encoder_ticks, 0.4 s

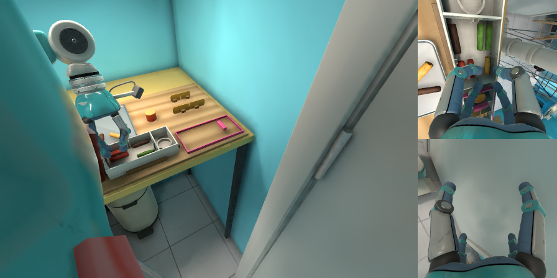R joints -28 7 9 64 110 -28 -46, 189 -365 689, 73 16 -66, 38 -91 20, 126, tips 0 -73 123, 72 0 123, 0 72 123, -72 0 123. L joints -33 37 18 117 65 -97 123, 145 435 930, -7 -39 -92, 62 -74 26, 29, tips 0 22 123, 21 0 123, 0 -21 123, -24 0 124. Torso joints 638. Base. Head 52 43. Camera 126 65 1237, 45 57 -68, 78 -62 0
1730,2123,2147,2776,3304,1725,1523,126,0,-73,123,72,0,123,0,72,123,-72,0,123,1677,2470,2251,3380,2791,945,3448,29,0,22,123,21,0,123,0,-21,123,-24,0,124,638,0,0,2048,2634,2538

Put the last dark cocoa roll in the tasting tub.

1730,2123,2147,2776,3304,1725,1523,126,0,-73,123,72,0,123,0,72,123,-72,0,123,1684,2579,2271,3225,2959,951,2845,30,0,21,123,21,0,123,0,-22,123,-22,0,123,638,0,0,2048,2633,2537
